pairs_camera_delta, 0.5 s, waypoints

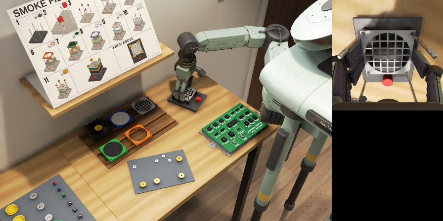R 81 -87 1646, -1 70 72, 51 -61 61, 79. Base. Camera 1164, 1 -70 -71

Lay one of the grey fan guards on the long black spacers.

position x=+0 y=+1 z=+1 rotation rx=-0.1 ry=+0.2 rz=-0.1 grip=+16 | base forward=+0 left=+0 turn_left=+0.0
